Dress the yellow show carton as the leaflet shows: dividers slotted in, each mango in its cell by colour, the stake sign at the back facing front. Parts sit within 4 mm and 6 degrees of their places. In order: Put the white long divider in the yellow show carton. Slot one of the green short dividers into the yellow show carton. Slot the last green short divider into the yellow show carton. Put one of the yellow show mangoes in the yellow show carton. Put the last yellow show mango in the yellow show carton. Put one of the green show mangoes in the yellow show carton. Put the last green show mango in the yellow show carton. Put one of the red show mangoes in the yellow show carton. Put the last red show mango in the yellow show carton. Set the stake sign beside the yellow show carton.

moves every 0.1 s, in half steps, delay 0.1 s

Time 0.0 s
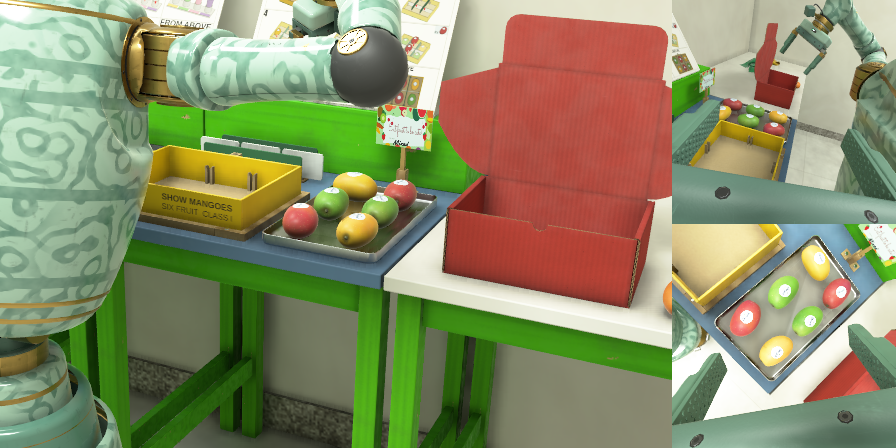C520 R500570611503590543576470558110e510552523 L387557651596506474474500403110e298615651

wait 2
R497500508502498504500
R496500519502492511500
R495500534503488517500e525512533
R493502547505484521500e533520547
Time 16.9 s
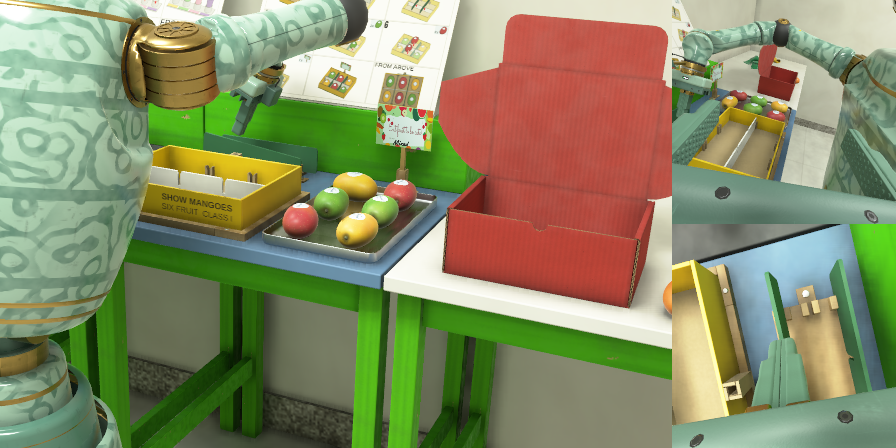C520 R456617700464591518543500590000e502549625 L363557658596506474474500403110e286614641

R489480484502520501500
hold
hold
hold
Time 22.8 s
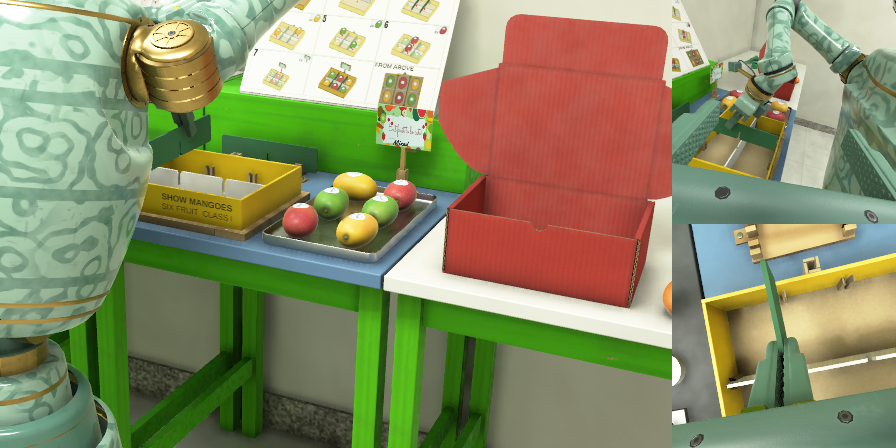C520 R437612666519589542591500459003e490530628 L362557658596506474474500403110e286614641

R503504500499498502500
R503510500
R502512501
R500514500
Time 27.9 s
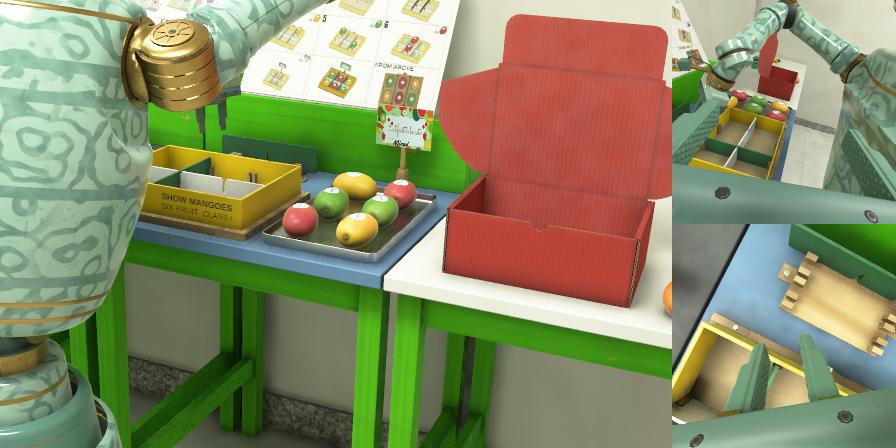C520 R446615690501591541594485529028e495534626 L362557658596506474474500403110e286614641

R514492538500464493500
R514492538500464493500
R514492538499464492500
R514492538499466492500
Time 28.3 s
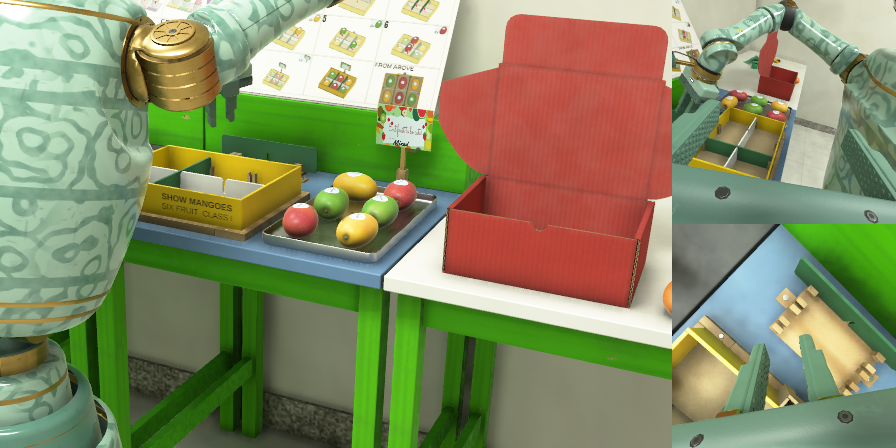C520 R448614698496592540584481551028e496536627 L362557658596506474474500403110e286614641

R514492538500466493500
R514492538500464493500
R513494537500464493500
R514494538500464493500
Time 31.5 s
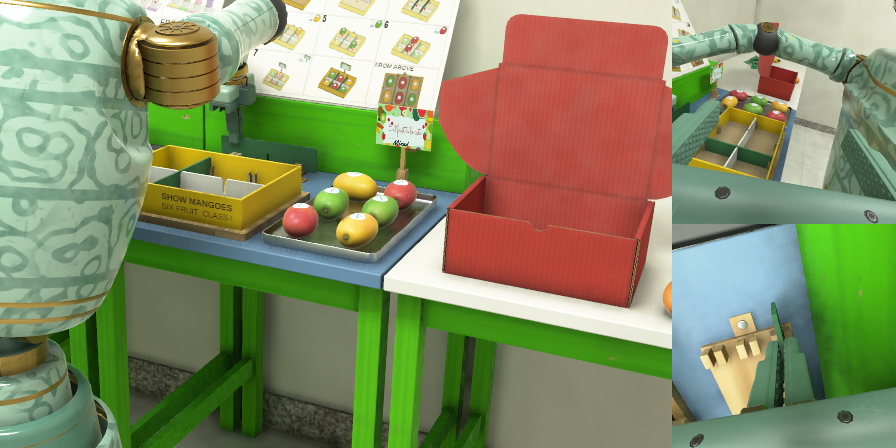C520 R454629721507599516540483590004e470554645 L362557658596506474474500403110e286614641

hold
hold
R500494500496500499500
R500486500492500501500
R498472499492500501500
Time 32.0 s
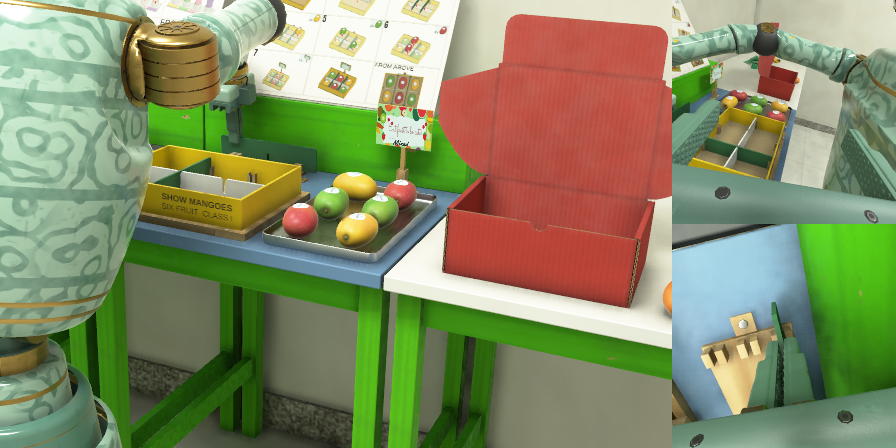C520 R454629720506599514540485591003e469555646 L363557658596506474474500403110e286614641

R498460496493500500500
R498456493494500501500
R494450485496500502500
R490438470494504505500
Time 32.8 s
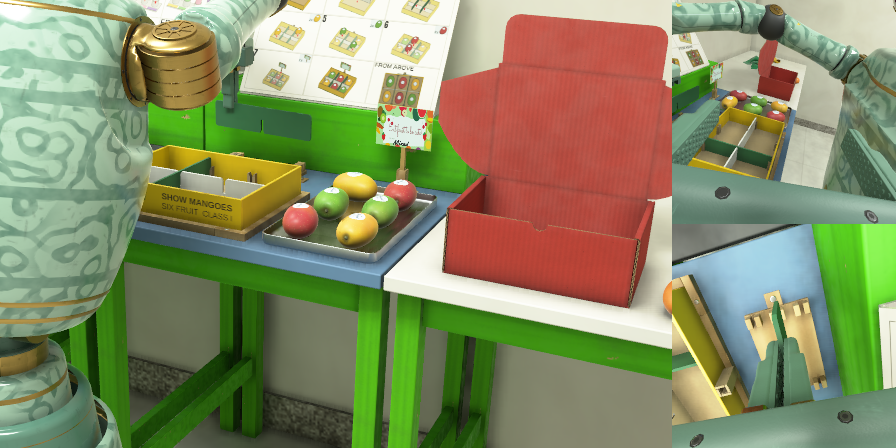C520 R452609712502600504547495588003e472542642 L362557658596506474474500403110e286614641

R510500460499538502500
R510500460500538503500
R510500460500536503500
R510500460500536500500
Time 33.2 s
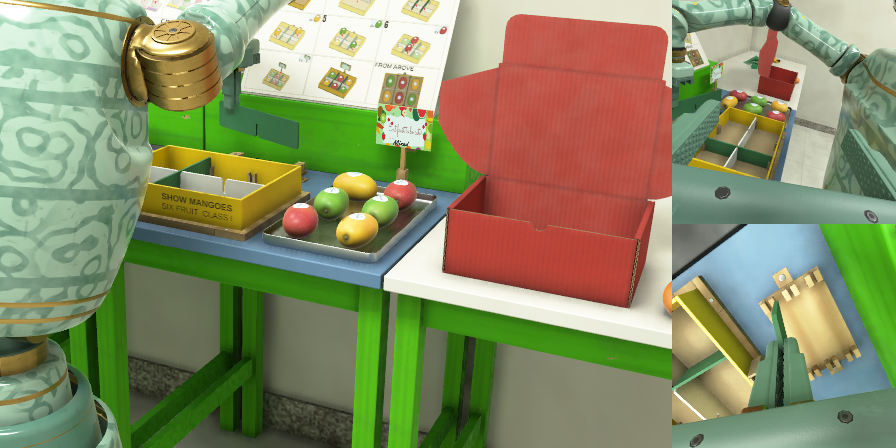C520 R454608703501600504570497571003e480536637 L362557658596506474474500403110e286614641

R510500460500536500500
R510500460500536503500
R510500460500536503500
R510500460500536500500
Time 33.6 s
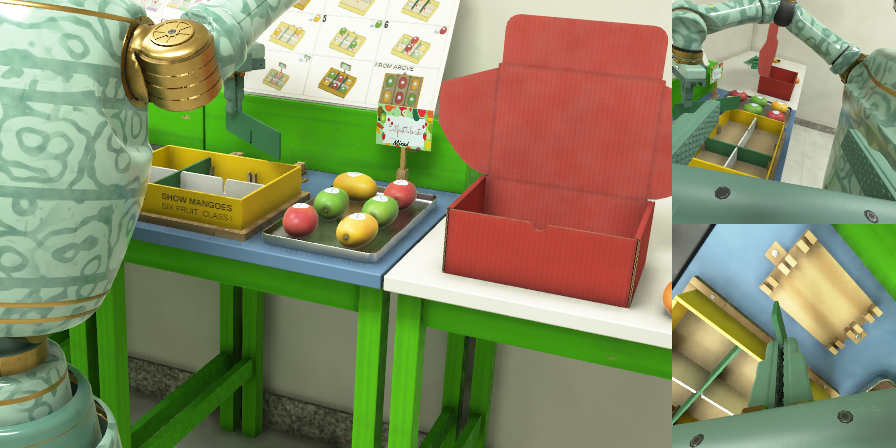C520 R456608695501600504587497549003e488532631 L362557658596506474474500403110e286614641

R509500462500536500500
R509500462500536503500
R510500460500536503500
R510500460500536500500
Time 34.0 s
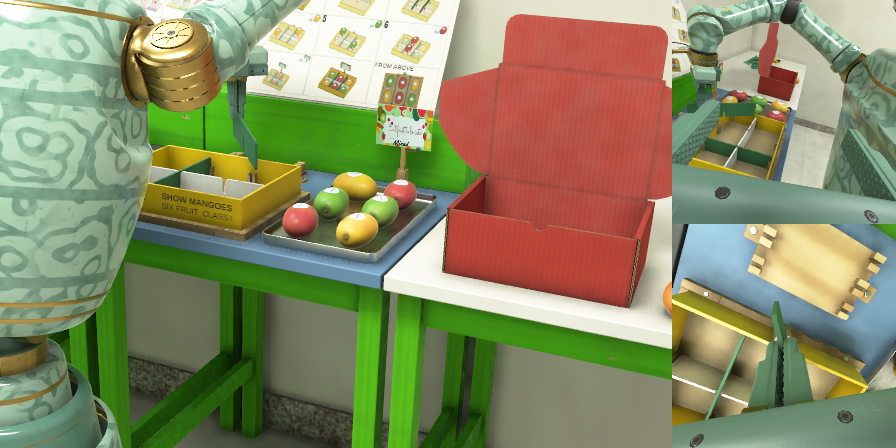C520 R458609686501600505597498524003e493530626 L362557658596506474474500403110e286614641

R509500462500538500500
R509500462500538500500e516486475
R510500460499536502500
R510500460500536503500e526504475
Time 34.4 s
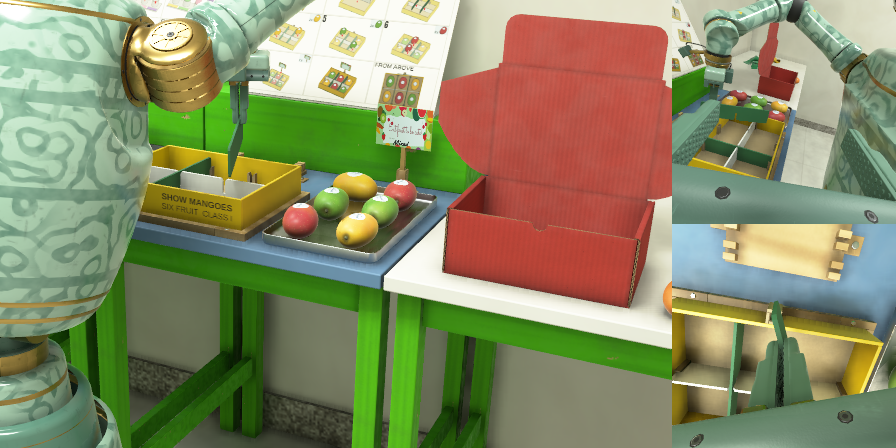C520 R460609678502600505600498495003e498528620 L362557658596506474474500403110e286614641

R510500460502534501500e531514475
R509500464500530500500
R506500472499526502500
R504500481500520500500
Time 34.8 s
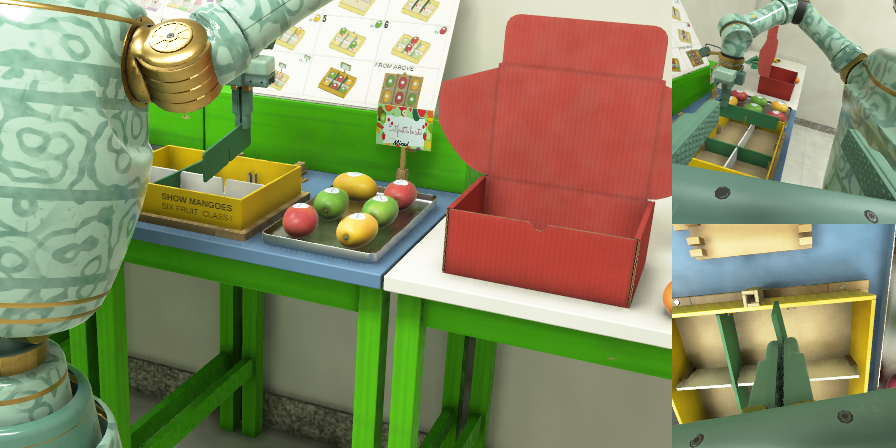C520 R462609669502600506595500469003e504529614 L363557658596506474474500403110e286614641

R505500486500512500500
R503498492500506500500
hold
hold
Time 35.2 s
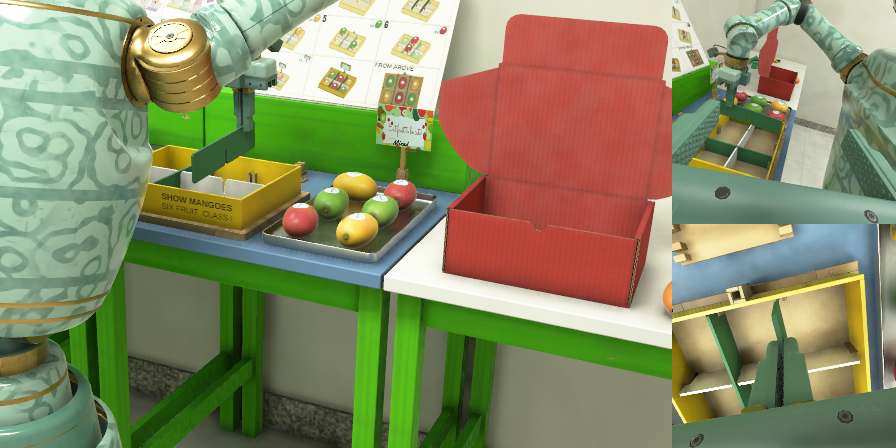C520 R463609666503600506591500459003e505529612 L363557658596506474474500403110e286614641

R498500499
hold
R498502499
R498506499
R501508498
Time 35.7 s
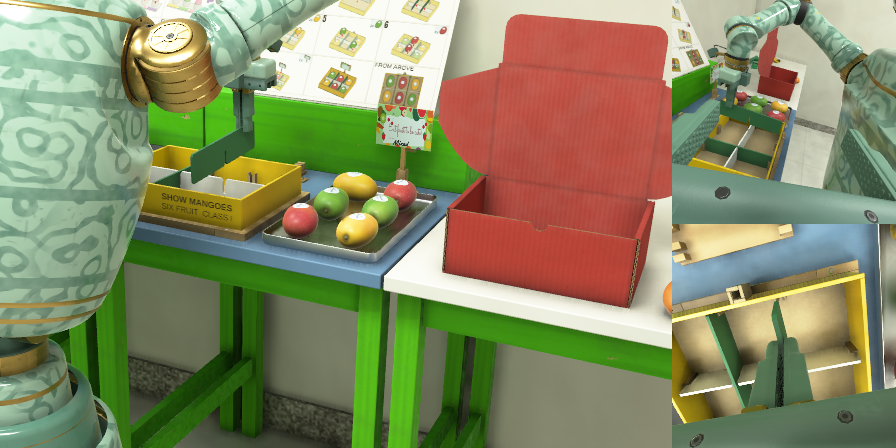C520 R462610666503600506591500459003e505529612 L362557658596506474474500403110e286614641

R501510498
R500510500
R500510500500498500500
R500510500
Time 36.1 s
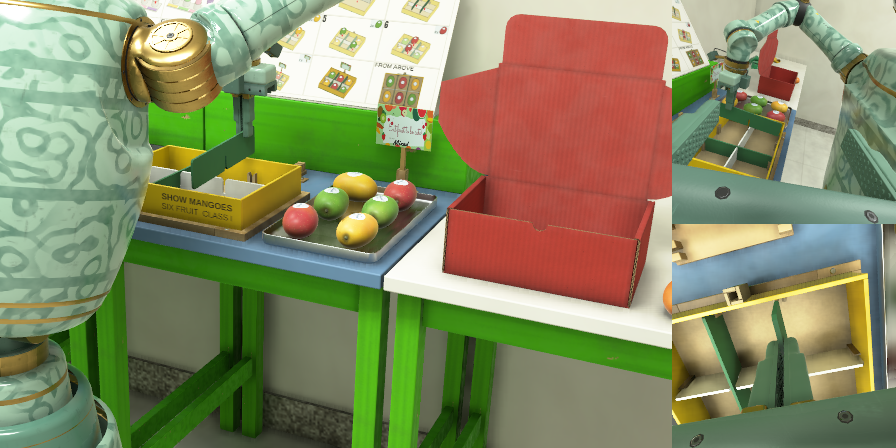C520 R462612666503600506591500460003e505530613 L362557658596506474474500403110e286614641

R500510497
R498508496499500502500
R498506493
R498506496496500502500
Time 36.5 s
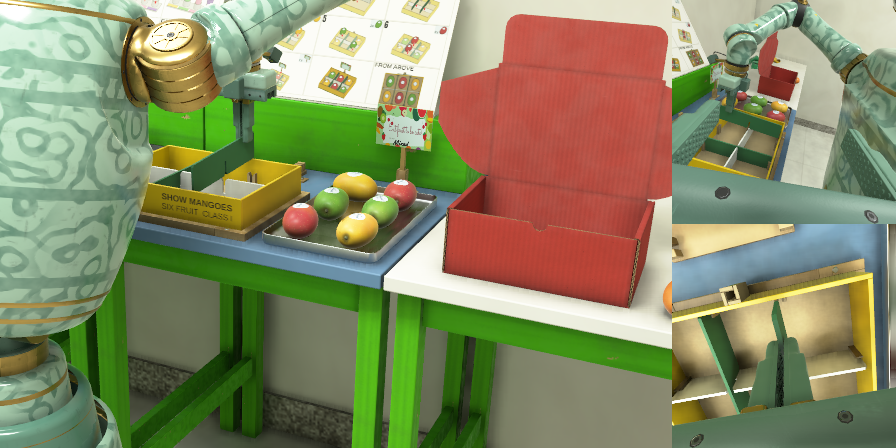C520 R462614666502600505592500460003e506531614 L362557658596506474474500403110e286614641

R500510500493500502500
R500510503
R502510501496500502500
R500510500
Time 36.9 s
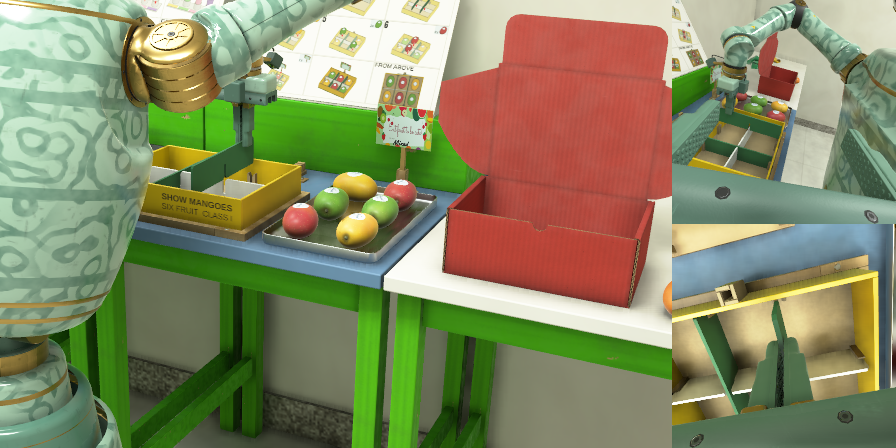C520 R462617666501600501592500460003e505533615 L362557658596506474474500403110e286614641

R500510500
R500510500
R500510500
R500510500
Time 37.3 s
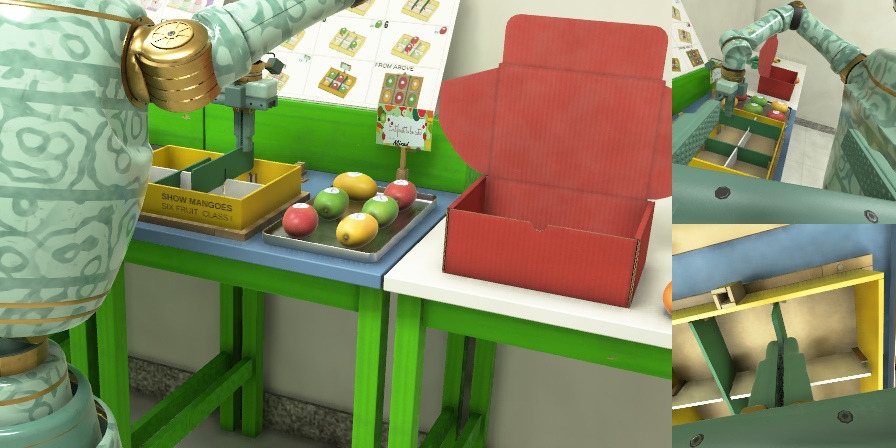C520 R462619666500600500592500460003e505534616 L362557658596506474474500403110e286614641

R501510498
R501510498
R501510498
R500510500
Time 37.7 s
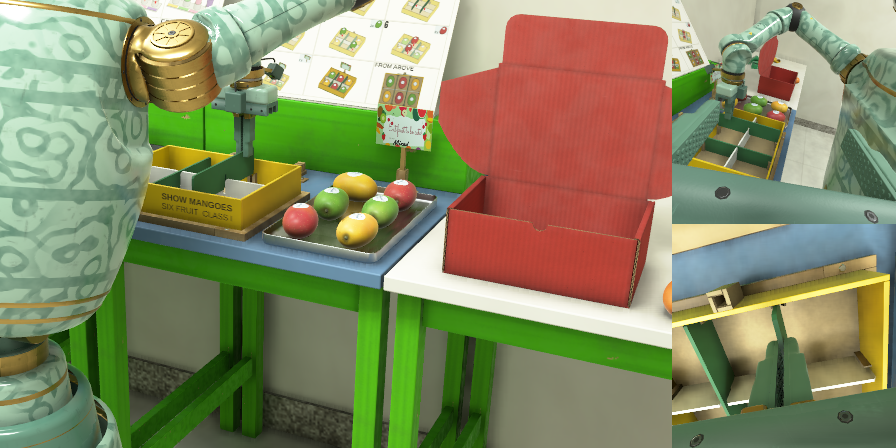C520 R462622666500600500592500460003e506536616 L362557658596506474474500403110e286614641

R498510499
R498510499
R500510500
R500510500
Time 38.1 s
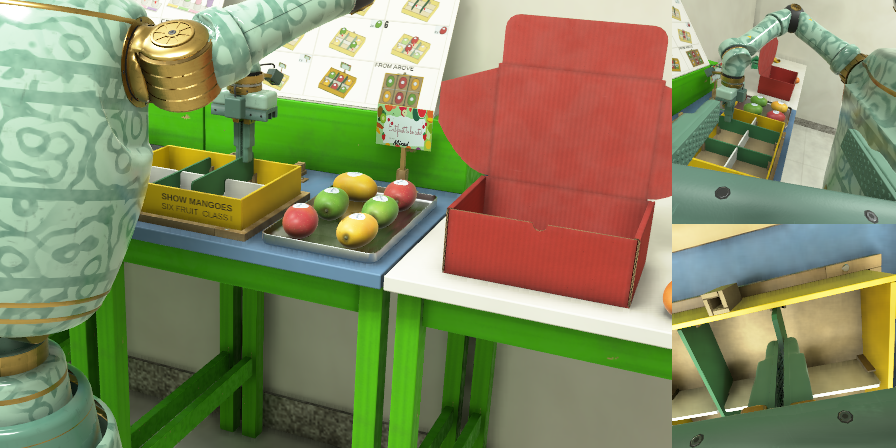C520 R462624666500600500592500460003e505537617 L362557658596506474474500403110e286614641

R501510498
R501510498
R500510500
R500510500
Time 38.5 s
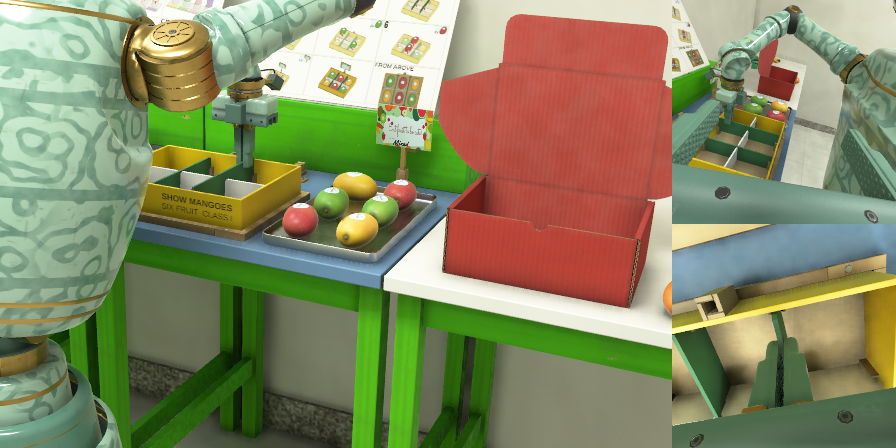C520 R462627666500600500592500460003e506538618 L362557658596506474474500403110e286614641

R498510499e503514502
R498510499e503514502
R501510498e504514501
R501510498
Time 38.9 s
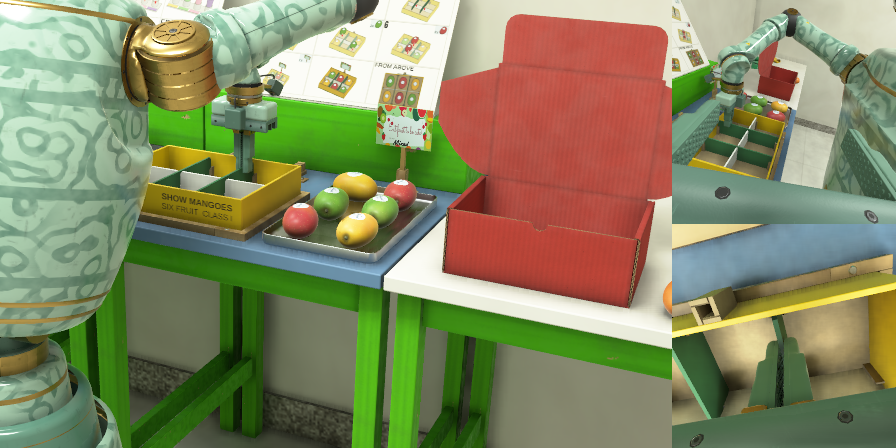C520 R462629666500600500592500460003e506541619 L363557658596506474474500403110e286614641

R500512500
R500510500
R500500500
hold
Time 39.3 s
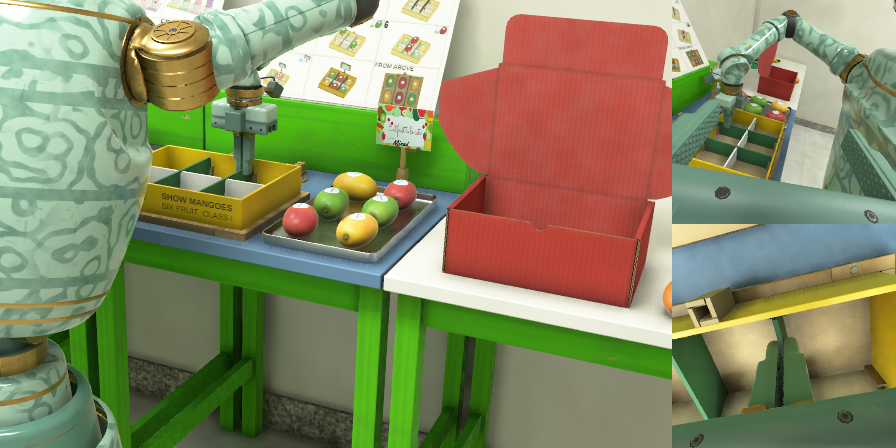C520 R462630666500600500592500460003e506542619 L362557658596506474474500403110e286614641

hold
hold
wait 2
R500500500500500500525
hold
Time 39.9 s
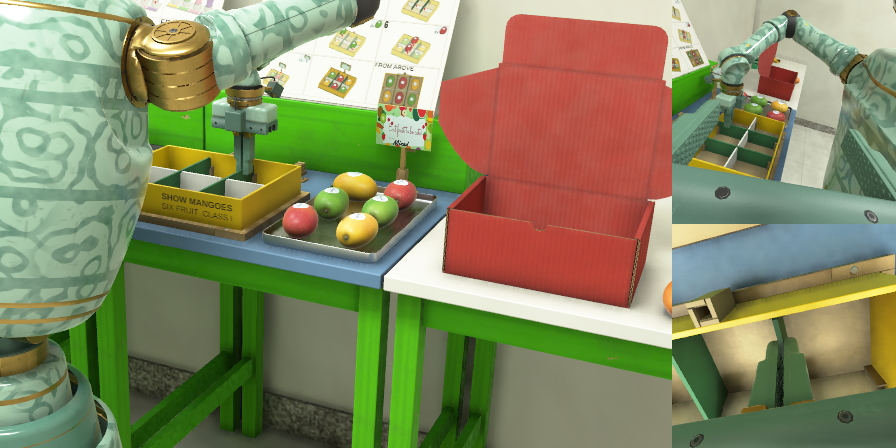C520 R462630666500600500592500460003e506542619 L362557658596506474474500403110e286614641

hold
hold
R500492497
R500482497
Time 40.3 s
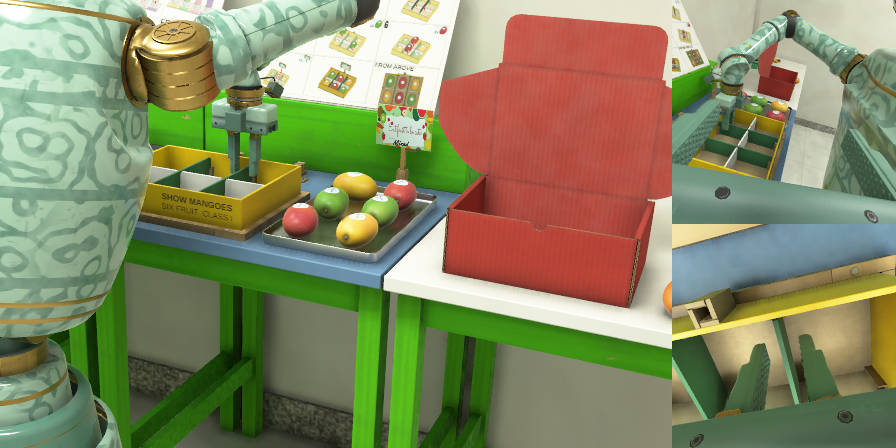C520 R462630666500600500592500460028e506542619 L362557658596506474474500403110e286614641

R501468498501500498500
R506450499505500496500
R512442497511502496518
R522450494519502491500
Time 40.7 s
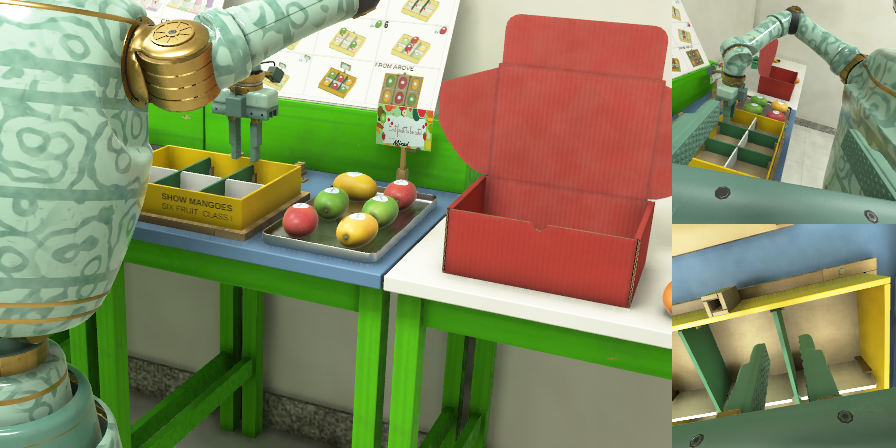C520 R463621666502600503592500460030e507538616 L362557658596506474474500403110e286614641

R526462495523500489512
R524474495522500491500
R520484497518502493503
R514490498512500494500
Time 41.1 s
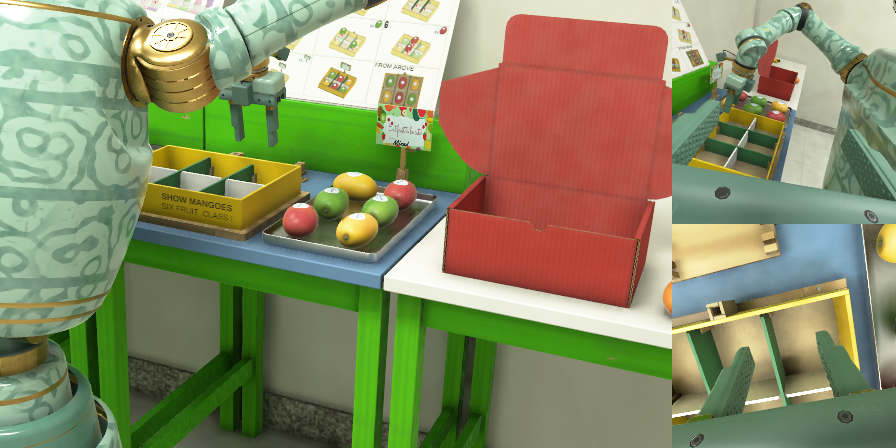C520 R468614665508598519591500459060e511534607 L362557658596506474474500403110e286614641

R508494496506500495500
R504496498
hold
hold
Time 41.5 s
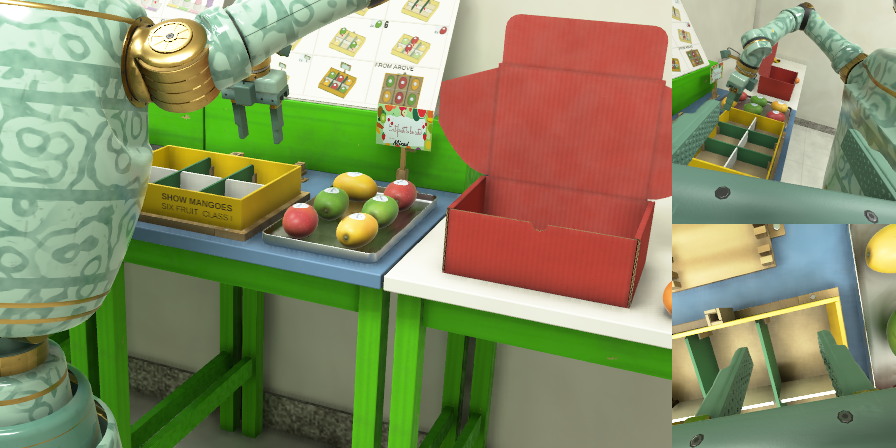C520 R470613665511597523591500459060e512533605 L362557658596506474474500403110e286614641

hold
B496497500
B488490499
R501498496502500501500 B478483499
B470477498
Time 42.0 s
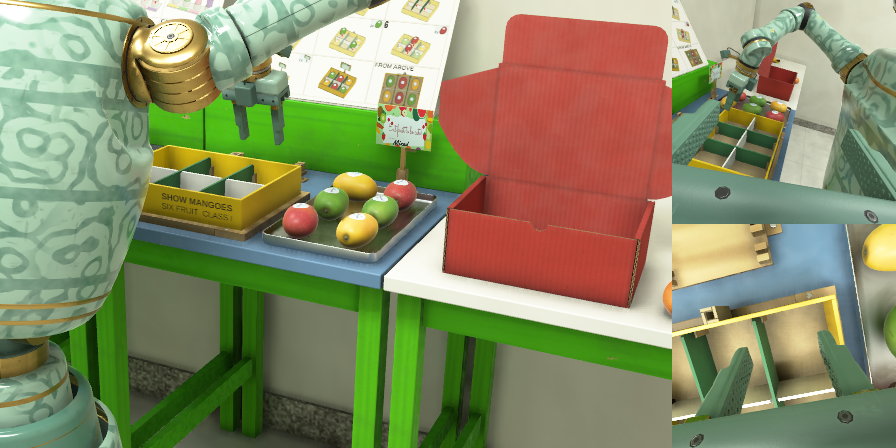C520 R471613662511597523591499459060e513533602 L363557656596506474474500403110e288614638

B464473498
B460470498
B460469498
B463471498
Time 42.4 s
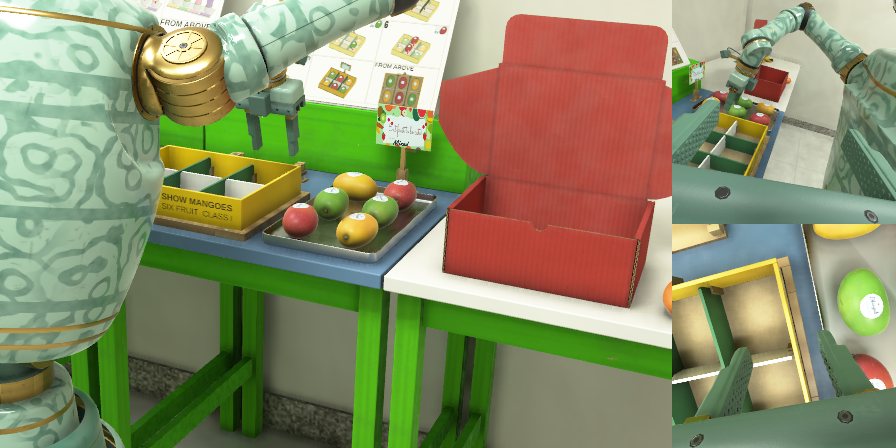C520 R478613644511597523591500459060e520533583 L371557638596506474474500404110e295614621

B468476498
B475481499
B484488499
hold
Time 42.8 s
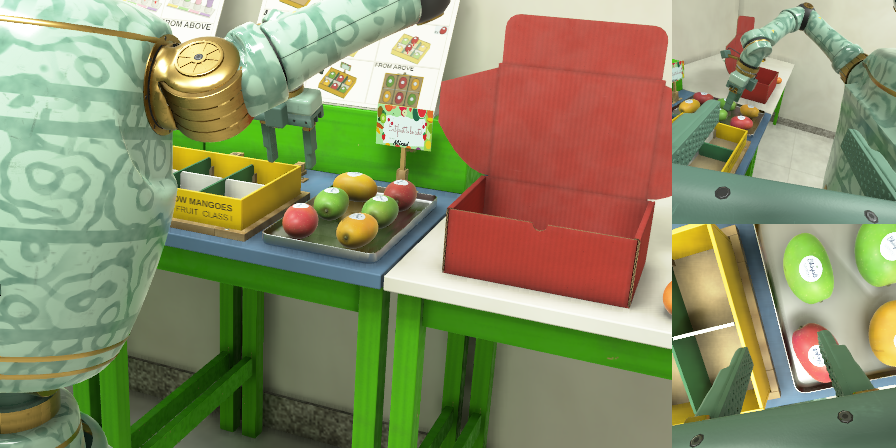C520 R486613626511597524591500458060e527533566 L378557621596506473473500404110e302614605

hold
hold
hold
hold
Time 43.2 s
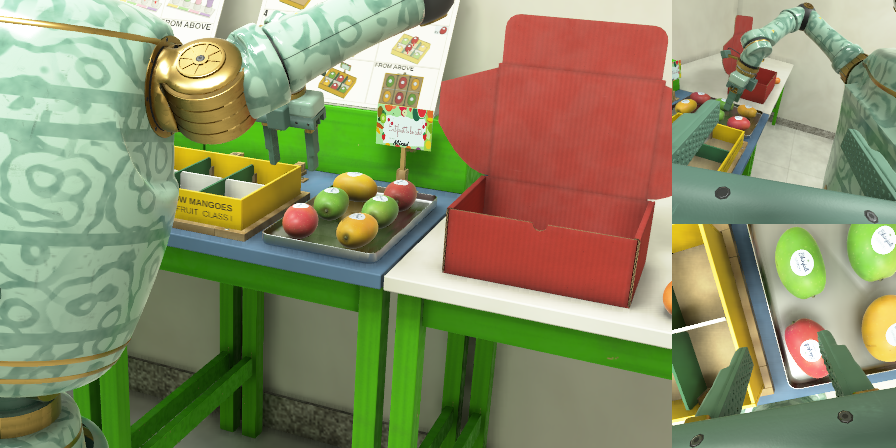C520 R486613625511597523591500458060e528533564 L379557620596506473473500404110e302614603

hold
R503500507500494500500
R509500511502488501503e508516496
R516500519503480500500
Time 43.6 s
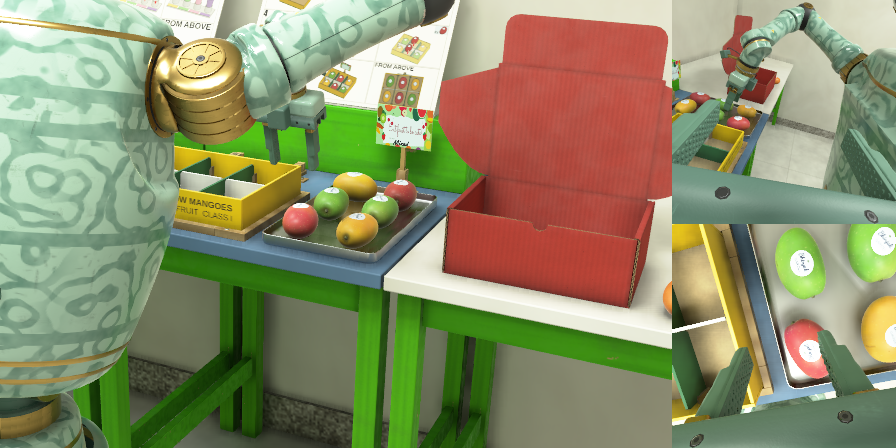C520 R486613625510597524592500460060e528533564 L379557619596506473473500404110e302614603

R520502527504474501500
R523502534504468501500
R523502536504464501504
R525502538504464501500
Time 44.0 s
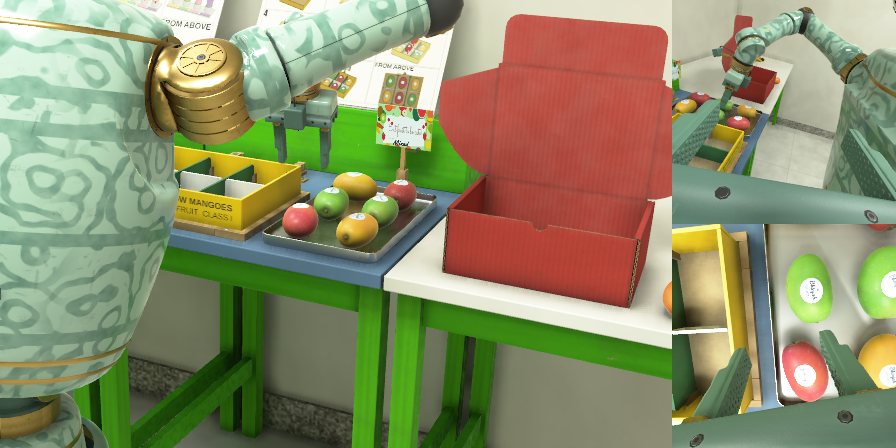C520 R491614631505596527598501478063e530537562 L379557619596506473473500404110e302614603

R525502538504464501500
R525502538506464502500
R526502536506464502504
R526502536504464501500
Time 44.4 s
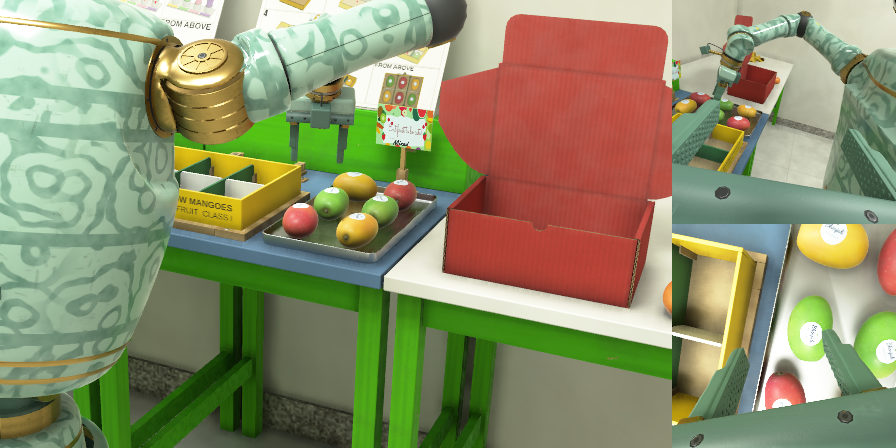C520 R496614640495595530600503506067e531540562 L379557619596506473473500404110e302614603

R523502536504462501500
R523502536506462502500
R524502535506464502504
R524502535504464501500
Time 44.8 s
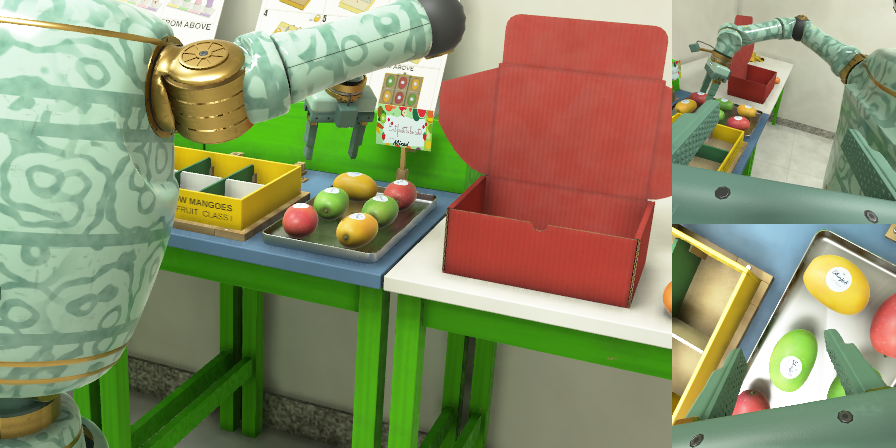C520 R501615648485594531594503534071e531544565 L379557619596506473473500404110e302614603

R524502535506464499500
R524504535507462500500
R525504533506462502503
R524504535504464501500
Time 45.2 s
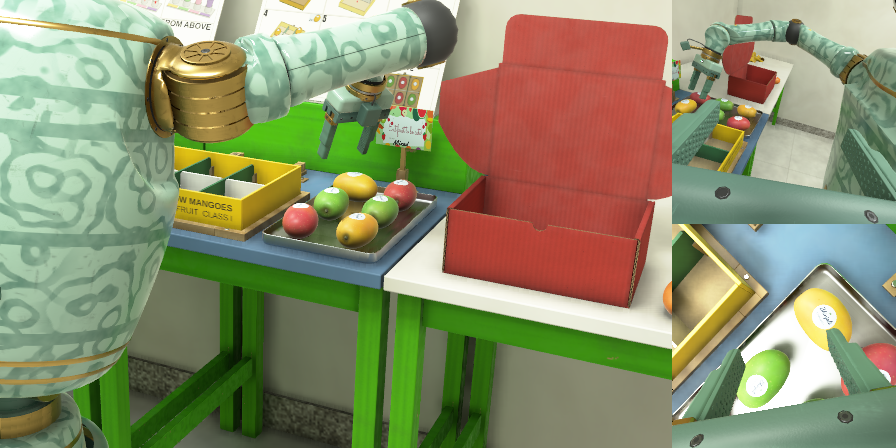C520 R507616656476593529581502559075e530549570 L379557619596506473473500404110e302614603

R524502535504464501500
R522502531506468499500
R520502524506474499500
R513500517504480501500
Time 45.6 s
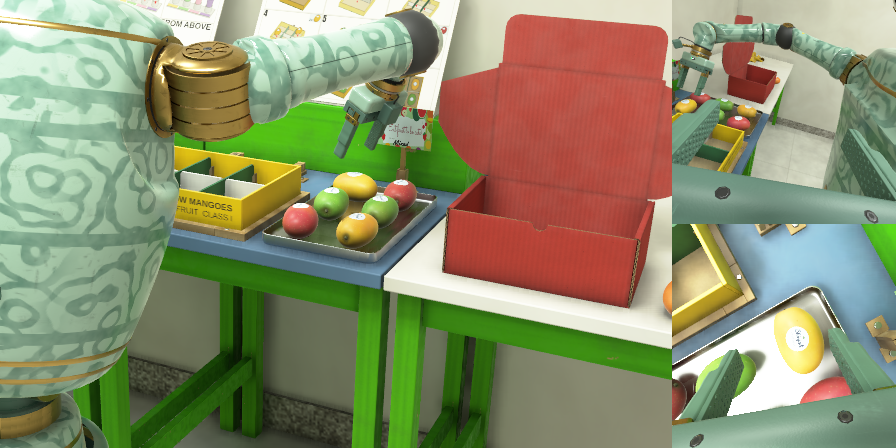C520 R513617663468592524563501578078e524554579 L379557619596506473473500404110e302614603

R507500510502488501503
R504500505500494500500
R500500500501498498500
hold
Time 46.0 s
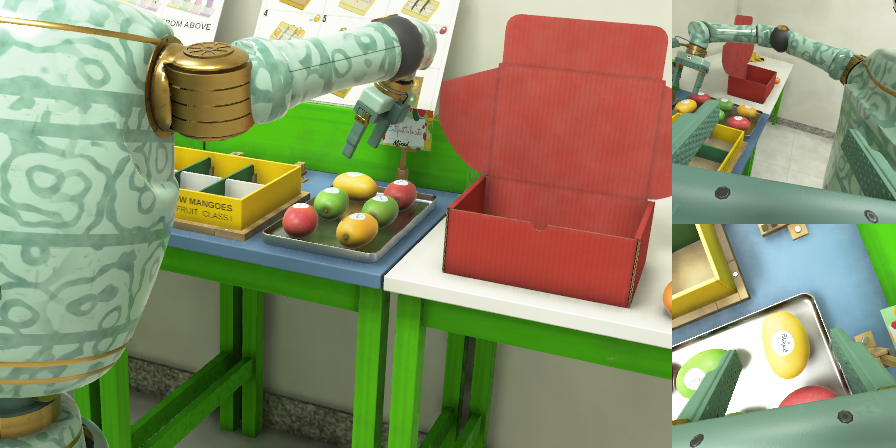C520 R515617666465591522554501584081e520556584 L379557619596506473473500404110e302614603

hold
hold
hold
R498514499500498500496
R497532498500498500492
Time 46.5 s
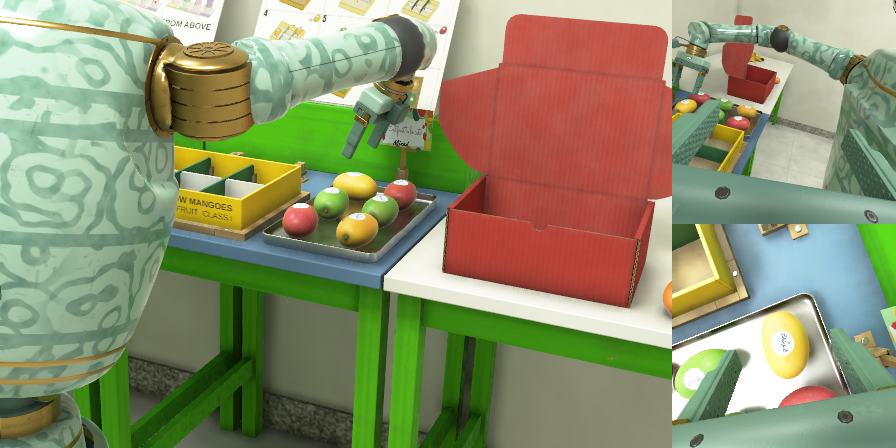C520 R515617666466591522554500584080e521556583 L379557619596506473473500404110e302614603

R494546498500498500500
R494554498500498500500
R497554498500498500500
R500548497
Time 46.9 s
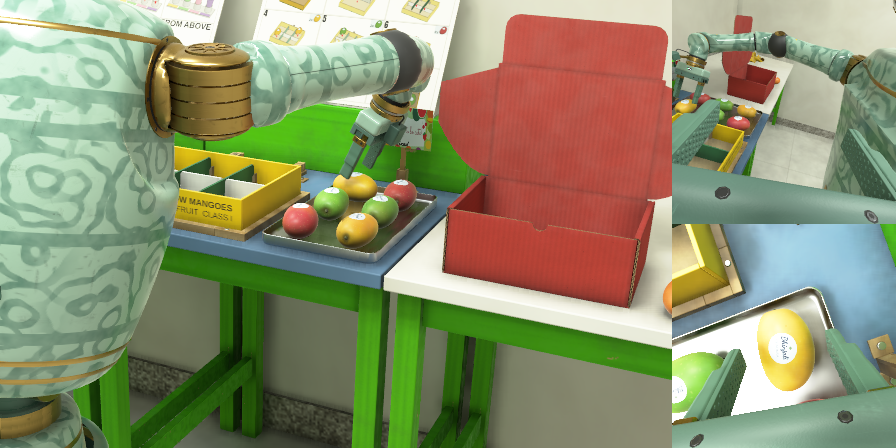C520 R513628666465591521552500585073e520561584 L379557619596506473473500404110e302614603

R500538500
R500528500
R498516499
hold
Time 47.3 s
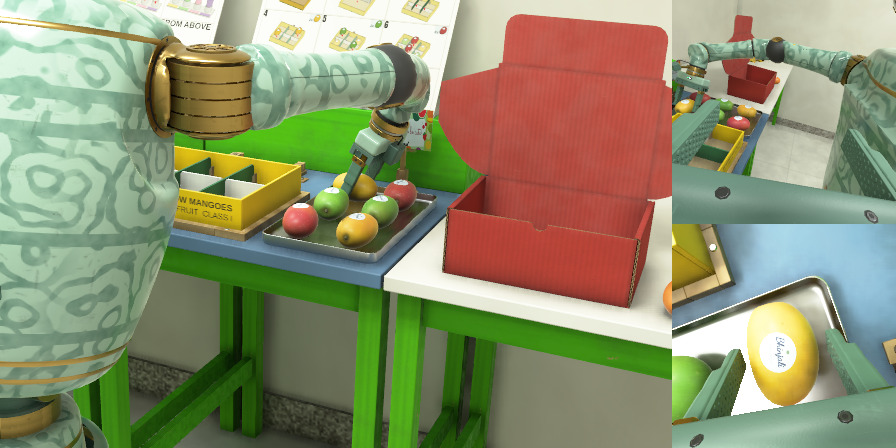C520 R513636666465591521552500586073e519566586 L379557619596506473473500404110e302614603

hold
R500498500500500500476
R500498500
hold
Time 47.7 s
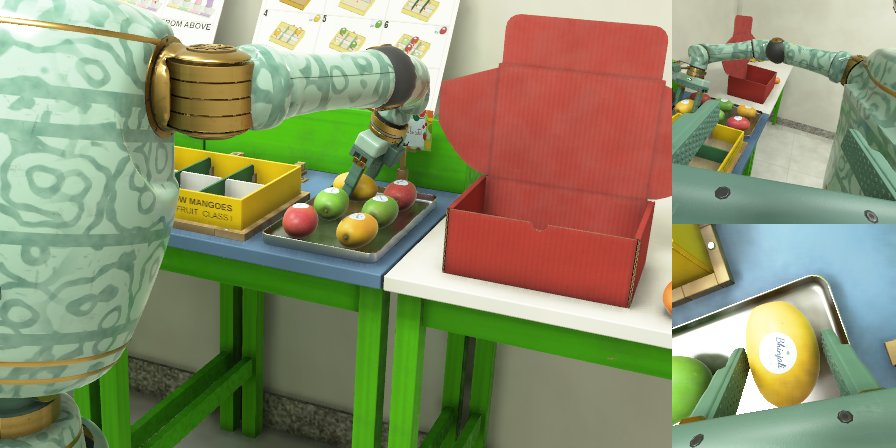C520 R513637666465591521552500586057e519567586 L379557619596506473473500404110e302614603

hold
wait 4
R501496498
hold
hold
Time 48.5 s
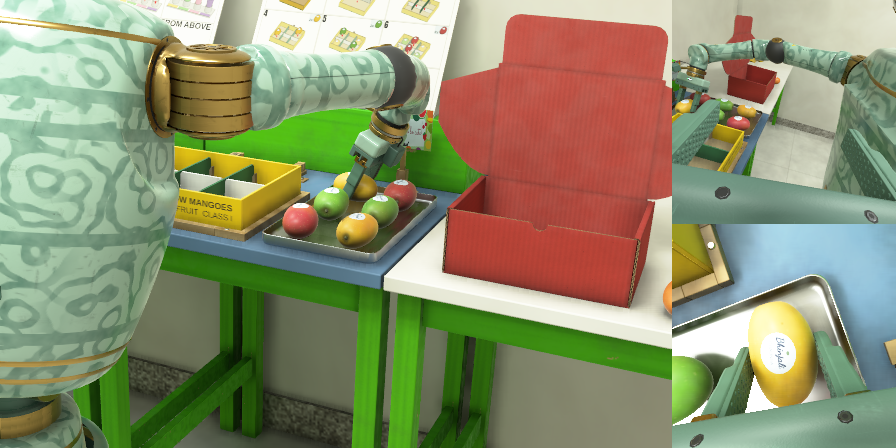C520 R513636666465591521552500586053e519567586 L379557619596506473473500404110e302614603

hold
R498482499
R500464497
R500442497
R495426496502502501500e511452491
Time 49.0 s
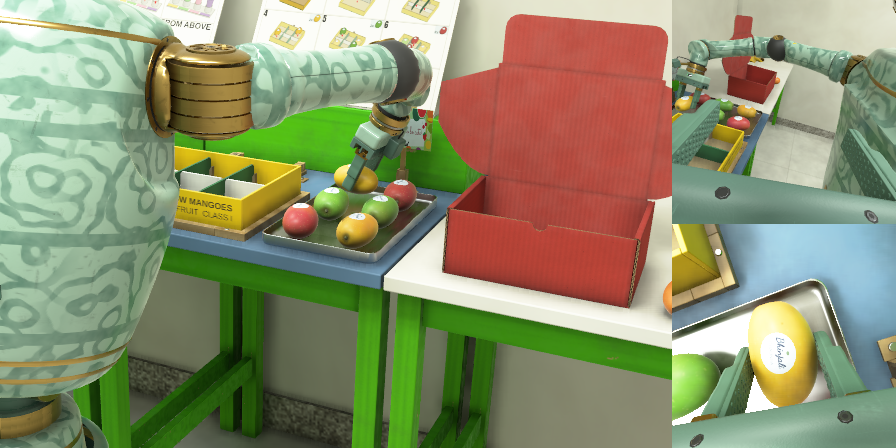C520 R513631665465591521552500586053e520564585 L379557619596506473473500404110e302614603

R475420494500510500500
R451428492500520500500
R434454489500526500500
R422484488500532500500
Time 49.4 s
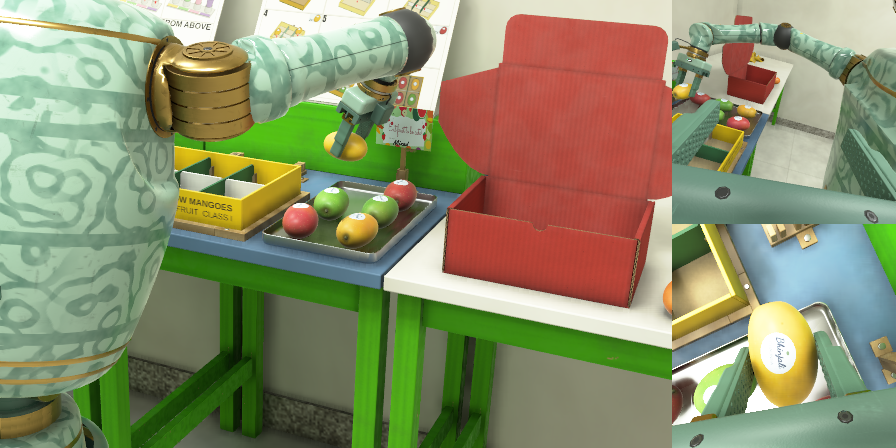C520 R506616664468591525561499579053e523553580 L379557619596506473473500404110e302614603

R419498489499536502500
R418498488500536503500
R418498488500534503500
R418500488500534500500
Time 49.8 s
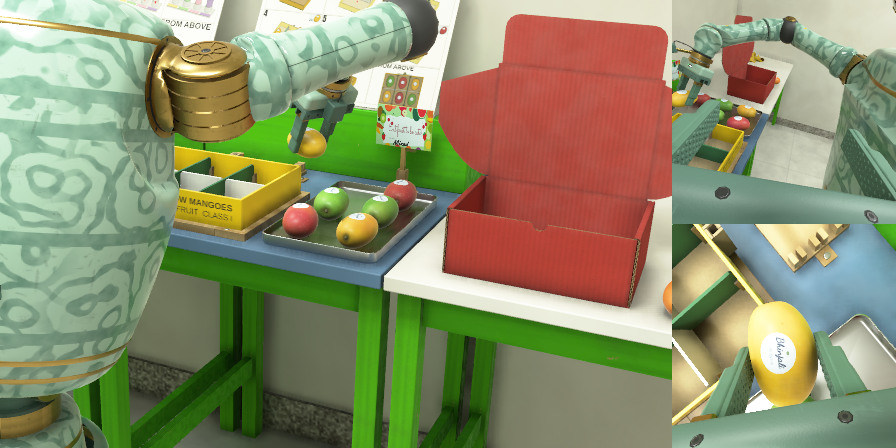C520 R488616662475591533579499561053e524547577 L379557619596506473473500404110e302614603

R417500485500536500500
R417500485499536502500
R419500486499536502500
R418500488499536502500
